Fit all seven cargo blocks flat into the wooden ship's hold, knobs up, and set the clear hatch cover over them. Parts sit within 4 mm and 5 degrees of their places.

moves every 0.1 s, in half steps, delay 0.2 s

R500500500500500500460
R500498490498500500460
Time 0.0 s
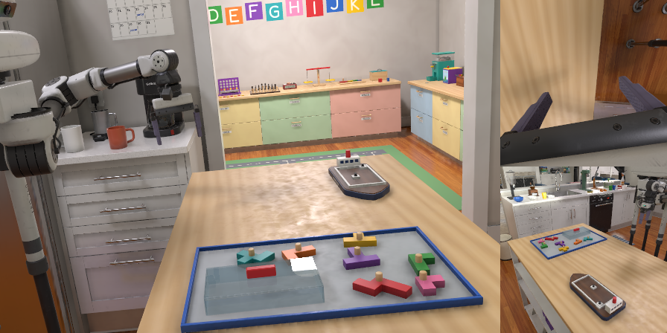C515 R441573609506600496404505473110e352531633

R502494472496500500460
R503496444490500498500
R505504418486498496500
R505514398482498496460
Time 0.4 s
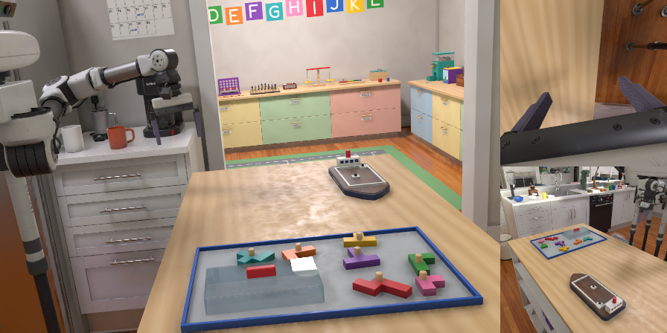C515 R442572605507600494404505473105e353531633

R505518388480498496460
R507522384480498494461
R507524382480498494500
R507526382478498496500e540514503
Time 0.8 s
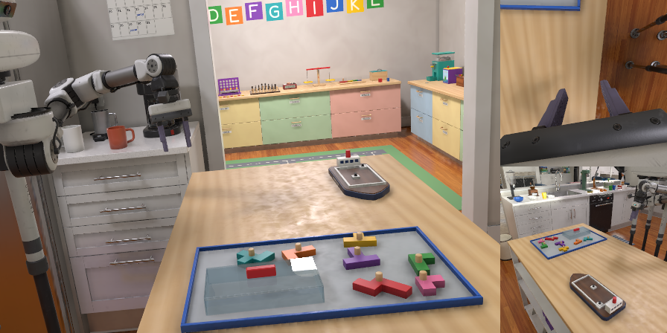C515 R443576580511597480405504471040e359534634

R507526384478498496500e544512501
R507526384478498494500
R507528384480498494500
R507528384480498494500
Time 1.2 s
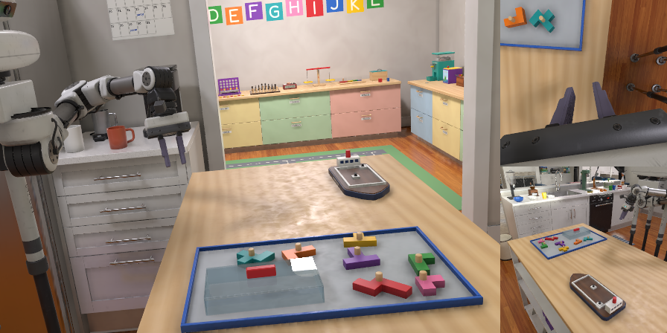C515 R444581556514593466405503469030e368537634

R509528384480498494500
R509530384478498494500
R511530384478498494500
R511530386480498492500
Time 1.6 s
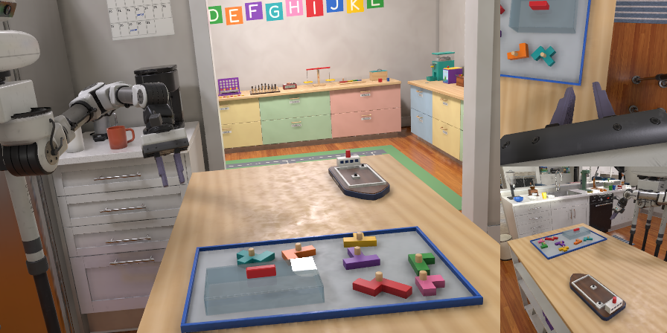C515 R446587532518587454406502467030e383539632

R511530386480500492500
R509532386480500492500
R509534386480498492500
R507534386480498492500
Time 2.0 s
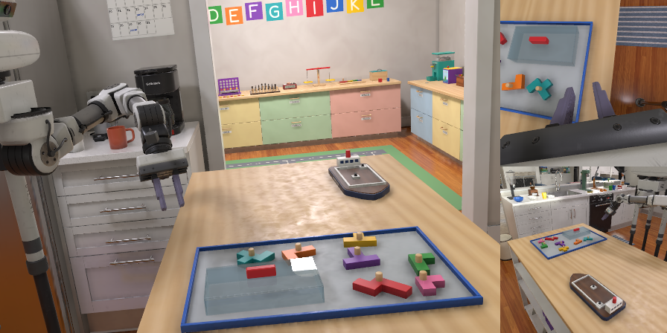C515 R447592511521579443406501466030e396540627

R505536388480498494500
R505536400482498494500
R505536414486498494500
R505530436490498494500
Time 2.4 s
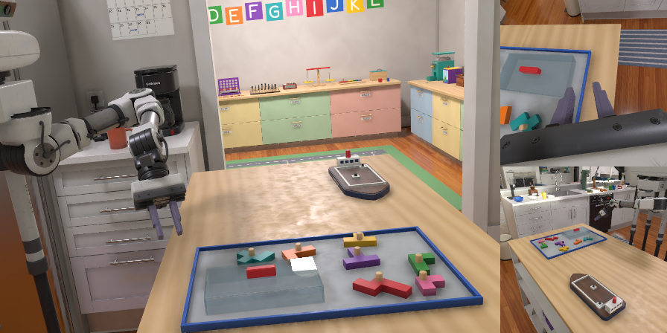C515 R448601485525569432406500465030e420548613

R504524462494498496500
R502516482496500498500
hold
hold
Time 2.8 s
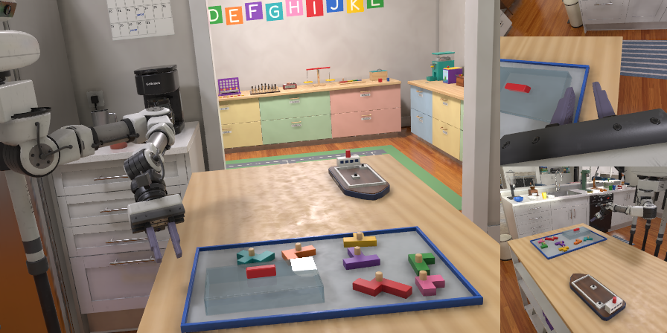C515 R449606475527564429407500464030e427559607

hold
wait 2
B504504500
B511512499
B519520498
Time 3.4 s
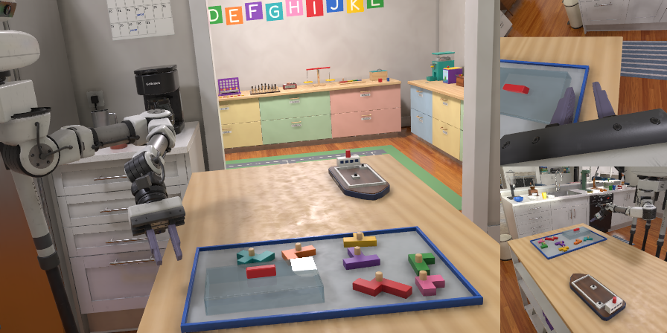C515 R449606476527564429407500464030e428559607

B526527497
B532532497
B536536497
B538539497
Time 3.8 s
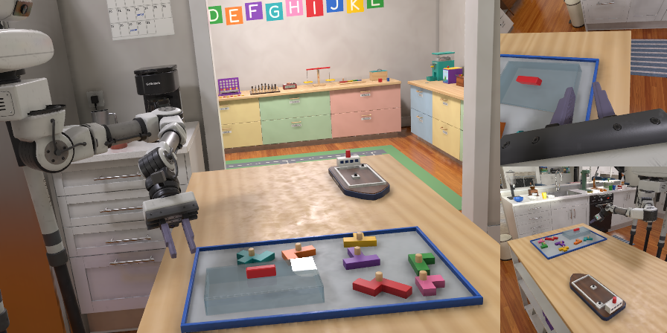C515 R458606485527564428406500465030e438559617

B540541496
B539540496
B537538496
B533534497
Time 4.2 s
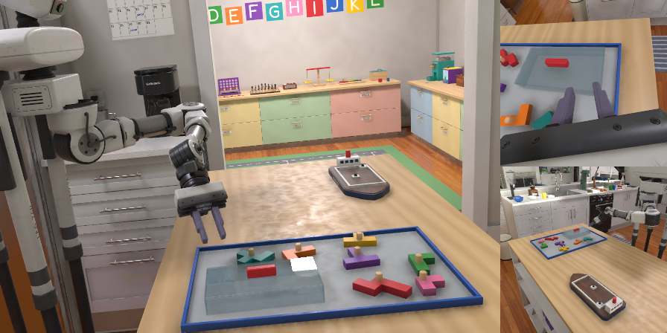C515 R472606499526564428406500466030e450559628

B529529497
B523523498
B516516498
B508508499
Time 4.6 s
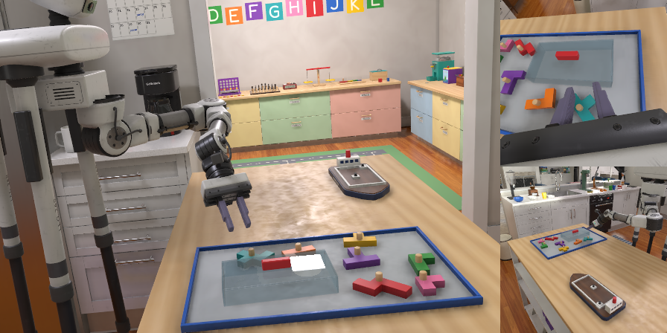C515 R486606512525564428406500467030e468559644

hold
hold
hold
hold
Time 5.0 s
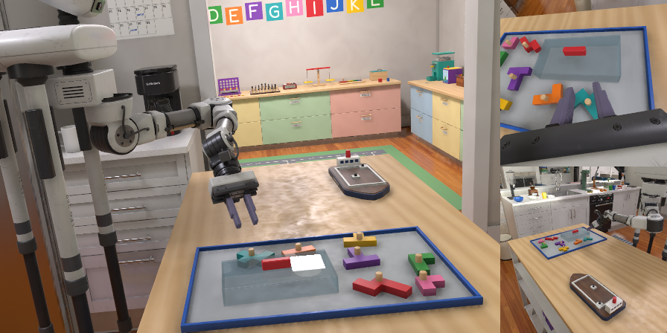C515 R488606514525564428406500467030e470559646

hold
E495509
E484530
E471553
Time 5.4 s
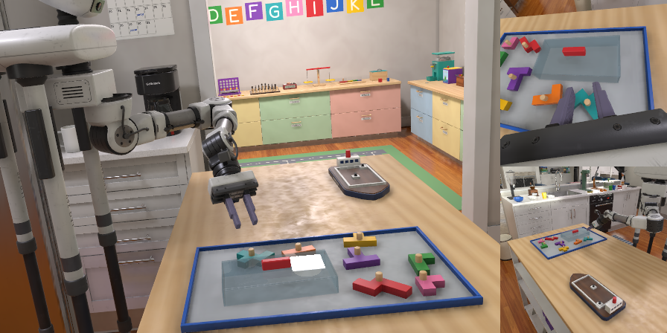C515 R488606514525564428406500467030e470559646

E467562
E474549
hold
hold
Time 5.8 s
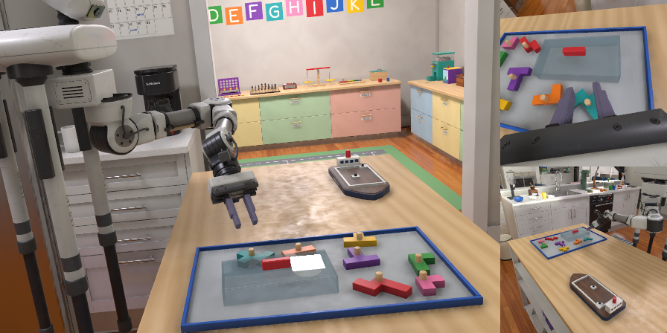C515 R488606514525564428406500467030e470559646

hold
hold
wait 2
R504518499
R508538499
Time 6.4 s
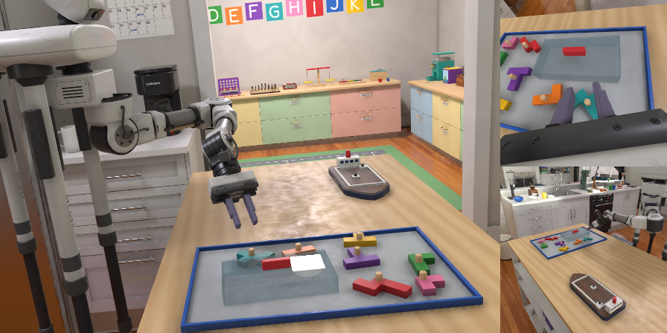C515 R488606514525564428406500467030e470559646

R508556499
R506564499500498500500
R502556500e497544496
R502542500
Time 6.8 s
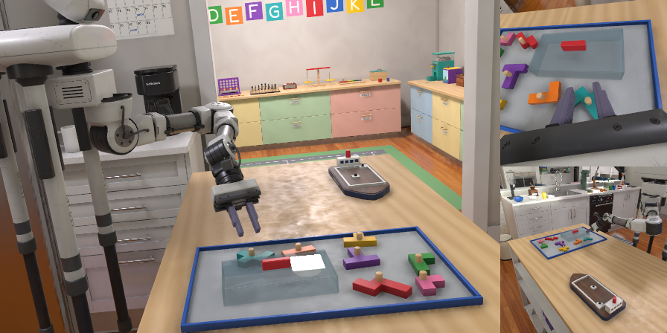C515 R489613514525564428406500467030e470565645

R500526500
R500516500
R500508500
hold
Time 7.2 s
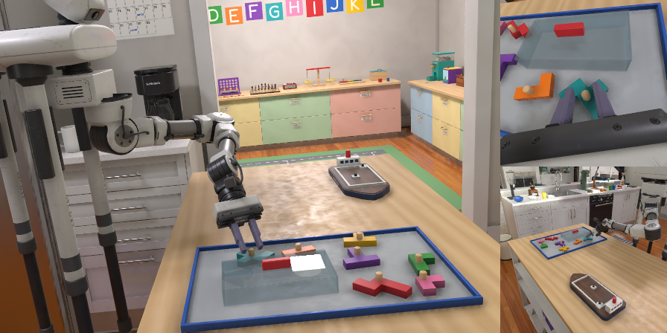C515 R489622513526564428406500466030e469573645

hold
R500500500500500500470
hold
hold
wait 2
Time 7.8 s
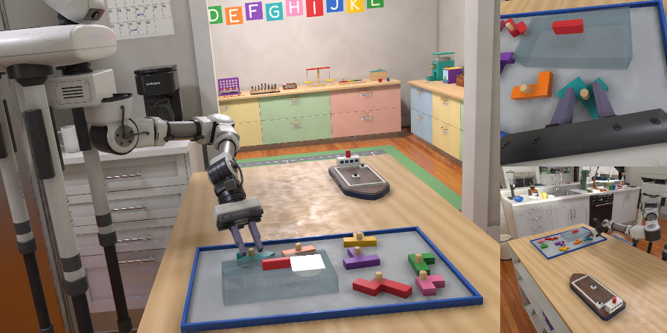C515 R489623513526564428406500466030e469573645

hold
R500496500
R500486500
R500472500
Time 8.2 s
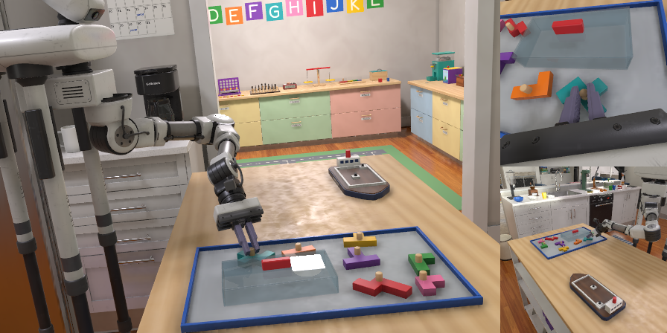C515 R489623513526564428406500466013e469573645

R498454500
R498446500e505452503
R500462500
hold
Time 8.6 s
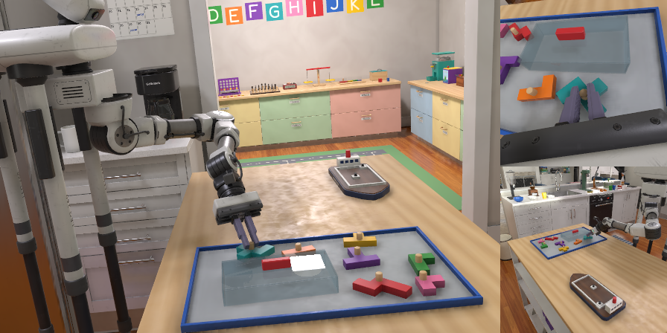C515 R489618513526564428406500466013e470569645

hold
hold
R511492514500494500500
R526482530500484500500
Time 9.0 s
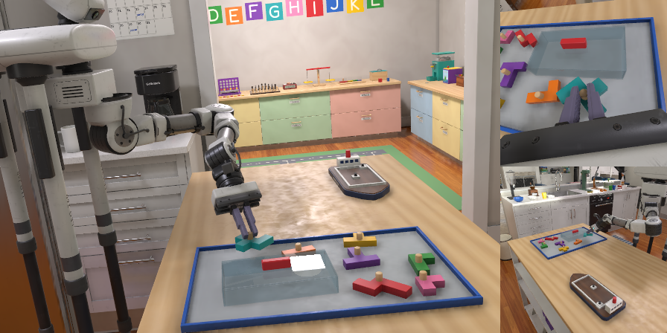C515 R489613513526564428406500466013e470565645

R544478553500472500500
R560482572500462500500
R575484590500454500500e453512545
R584484601500448500500e455508541
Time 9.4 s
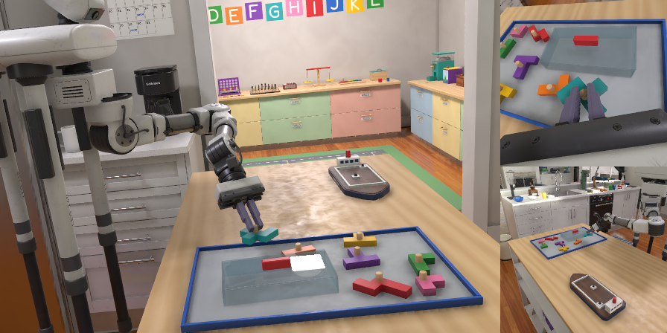C515 R496610521536564432412500453013e464566651

R585484606500446500500e457508534
R585486606500444500500e465510529
R585488606500444498500e473510519
R583490607500444498500e480508514
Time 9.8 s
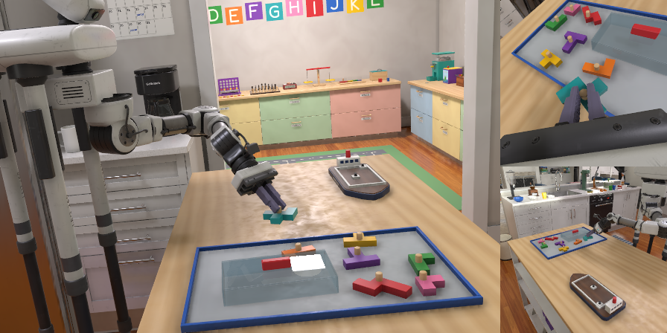C515 R513606542558565450434500424013e455567659

R581492609500444500500
R581492609500446500500
R581492609500446500500
R579492608500444500500e511494494
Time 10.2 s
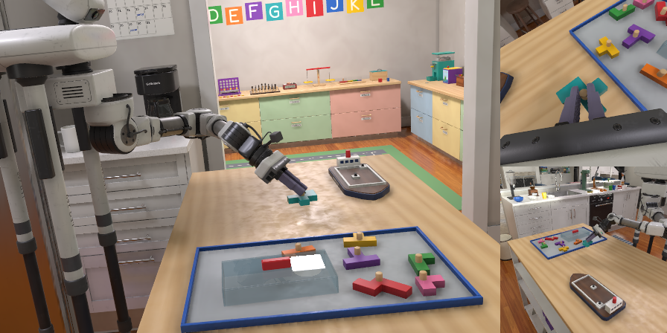C515 R530604565573564476469499405013e452569661

R577492608500444500500
R577492608502446500500
R575494608502446500500
R575496608500446500500
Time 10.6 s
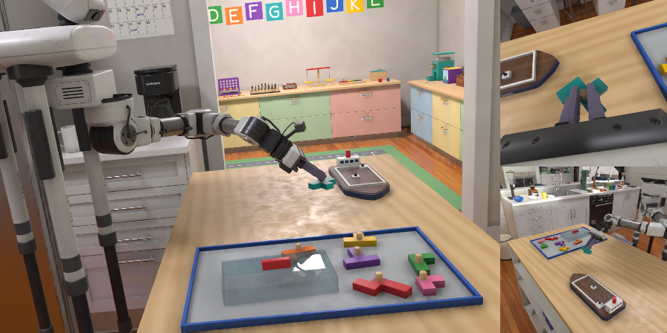C515 R545603585576564503504499400013e453569660

R574496606500446500500
R572498605500444500500
R570498605502444500500
R570500605502446500500
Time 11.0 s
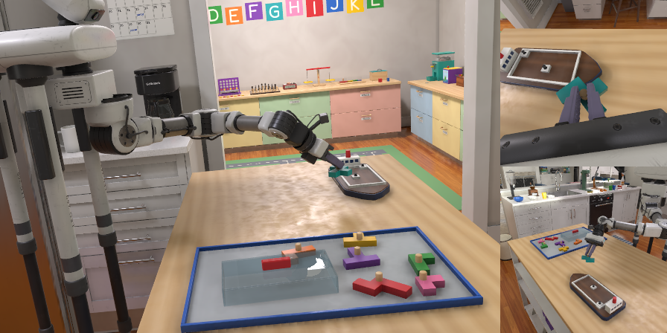C515 R562602611567565535547500412013e462568654

R569502601500448500500
R566504594500450498500
R555508579500458498500
R544510561502466500500
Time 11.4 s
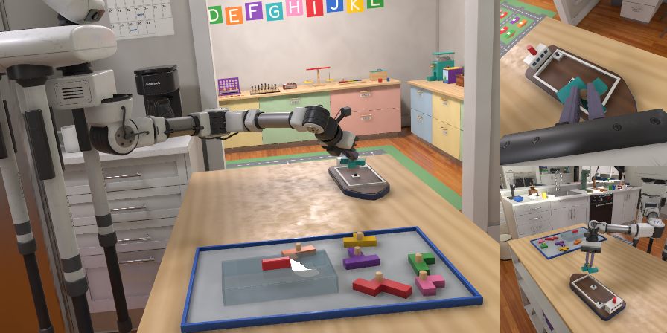C515 R577603633548565559577500436013e472567642

R530512539502478500500e533488449
R518512519502488500500e519486468
R508510509e506488489
R502508502e502494498
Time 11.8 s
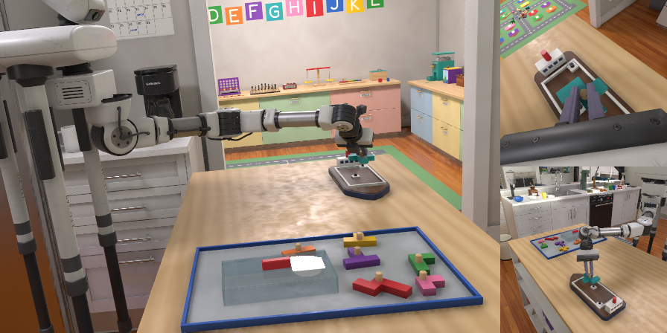C515 R584605645535564568589500454013e478566633

R502504498
R502502498
hold
hold
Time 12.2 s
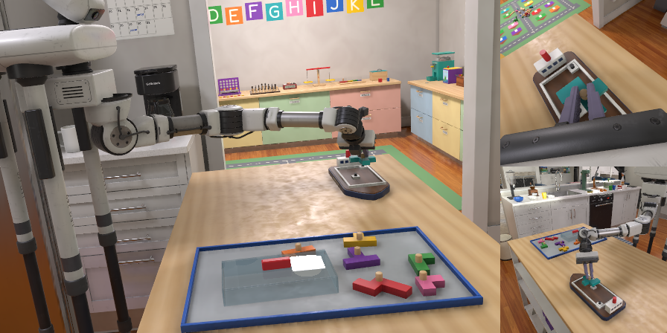C515 R585606646534564569590500456013e479564631

hold
R498504502
R499508504
R499510506
R499510504
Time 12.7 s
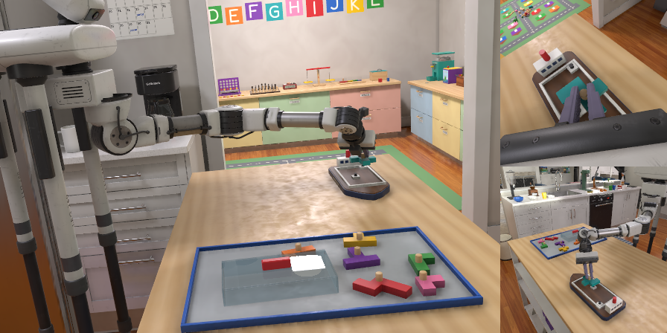C515 R585607646534564569590500456013e479564631

R498510502
R500510500
R500510500
R500510500
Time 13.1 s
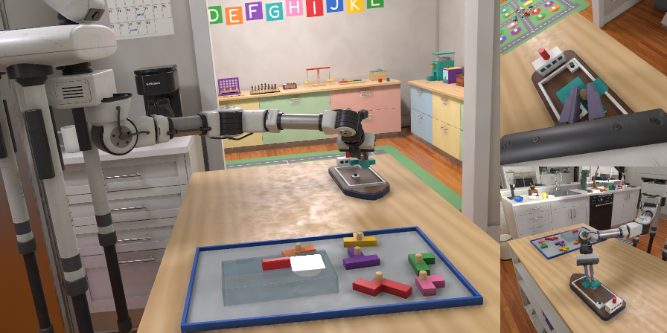C515 R585609647534564569590500456013e479566632

R500510500
R500510500
R500510500
R500510500500498500500
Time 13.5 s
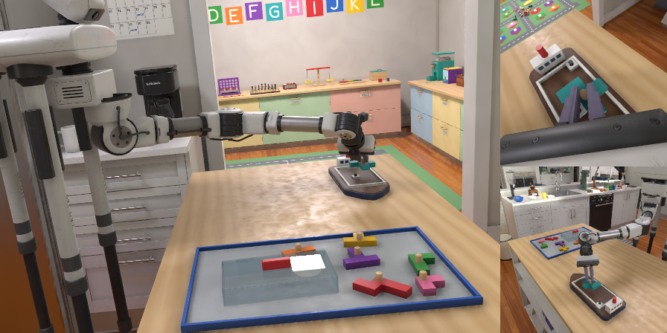C515 R585611647534564569590500456013e479567632

R500510500
R500512500
R500512500
R500510500
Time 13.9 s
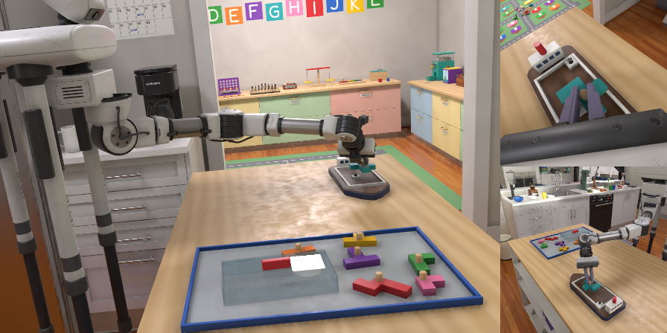C515 R585613647533564569590500457013e479568631

R500510500
R500510500
R500510500
R500510500
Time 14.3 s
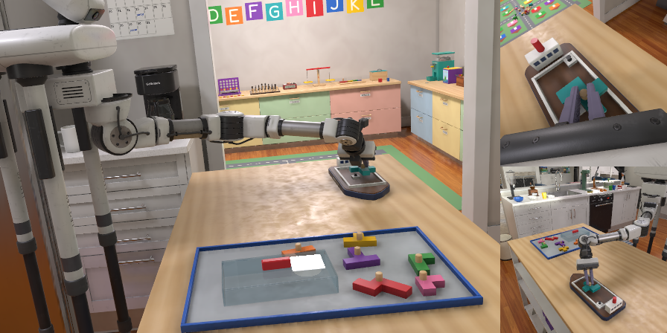C515 R585616647533564569590500457013e479569631

R500510500
R500510500
R500510498
R500510498
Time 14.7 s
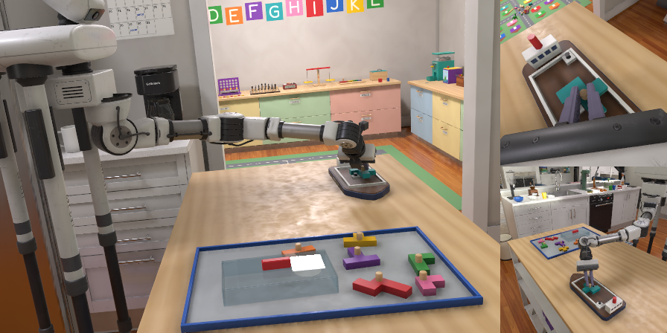C515 R585618647533564569590500457013e479570630

hold
hold
hold
hold
